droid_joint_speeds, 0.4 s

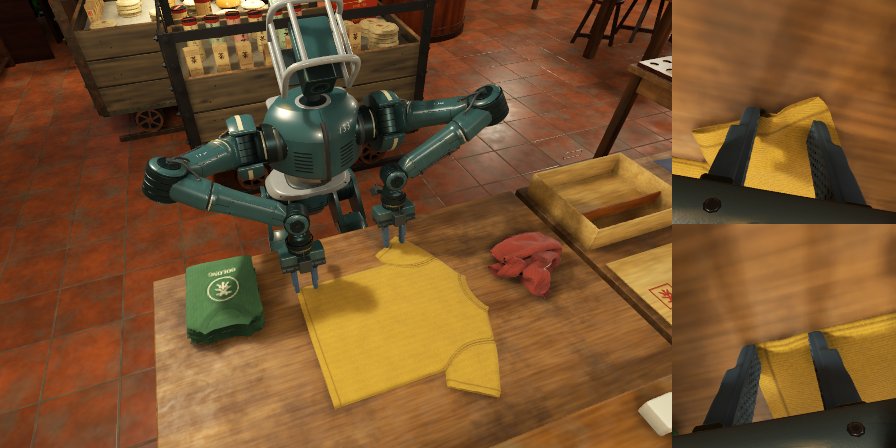R joints 116 38 -124 122 -92 64 -98, 407 -147 815, 18 0 -98, 2 100 0, 38. L joints 122 36 -127 137 -96 61 -83, 333 138 815, 19 0 -98, -1 100 0, 38. Torso joints 263. Base. Camera 1102 -277 1691, -70 22 -68, 32 95 -2

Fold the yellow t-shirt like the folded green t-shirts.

[0.00, 0.00, 0.00, -0.01, 0.01, 0.00, -0.01, 0.70, 0.00, 0.00, 0.00, -0.01, 0.03, 0.01, -0.02, 0.70, 0.000, 0.000, 0.000, 0.000]
